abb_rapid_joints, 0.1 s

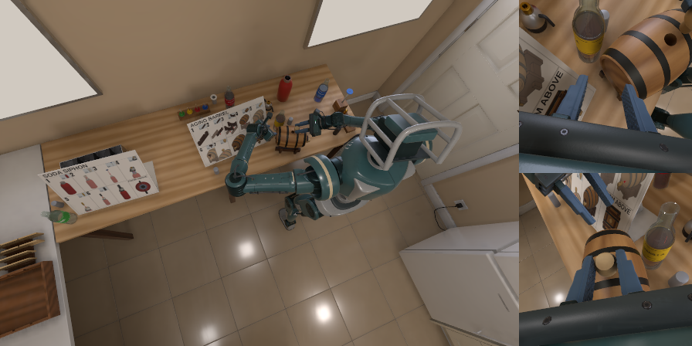R joints 37 22 -64 121 -145 59 13, 375 103 215, 33 75 -57, 92 -40 0, 27. L joints 67 73 -87 112 -76 44 -46, 426 229 177, 20 -59 -78, -95 -32 -1, 45. Torso joints 488. Base. Camera -90 590 1380, 25 -17 -95, -36 -93 7
T_ROB_R: MoveAbsJ [37.1,21.6,-63.8,120.7,-145.0,58.5,12.7], vmax, fine, tool0;
T_ROB_R: g_MoveTo 27.4;
T_ROB_L: MoveAbsJ [67.3,73.4,-87.0,111.6,-75.9,44.4,-46.2], vmax, fine, tool0;
T_ROB_L: g_MoveTo 45.3;
Set_torso [487.6];
Set_base [0.0,0.0,0.0];

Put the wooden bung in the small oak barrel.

T_ROB_R: MoveAbsJ [37.4,19.5,-64.4,118.5,-146.1,58.6,12.7], vmax, fine, tool0;
T_ROB_R: g_MoveTo 26.0;
T_ROB_L: MoveAbsJ [67.4,73.4,-87.0,111.7,-75.9,44.4,-46.1], vmax, fine, tool0;
Set_base [0.0,0.1,0.0];
